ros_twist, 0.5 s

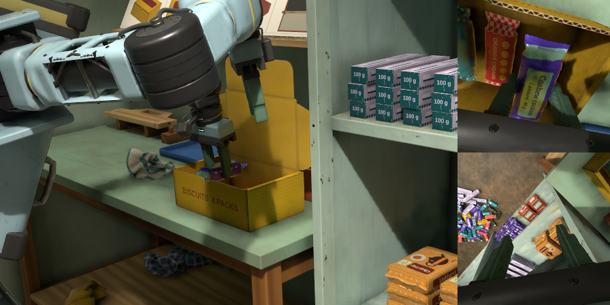R 415 -321 284, 16 -7 -99, 30 95 -2, 60. L 473 37 77, 16 4 -99, -32 95 -1, 43. Base. Camera -43 -1342 521, 35 90 -26, 92 -38 -6

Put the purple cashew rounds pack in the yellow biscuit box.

right_twist: {linear: {x: 0.000, y: 0.000, z: 0.000}, angular: {x: 0.00, y: 0.00, z: 0.00}}
right_gripper: {position: 0.060}
left_twist: {linear: {x: -0.001, y: 0.000, z: -0.095}, angular: {x: 0.00, y: 0.00, z: 0.00}}
left_gripper: {position: 0.058}
cmd_vel: {linear: {x: 0.000, y: 0.000}, angular: {z: 0.000}}
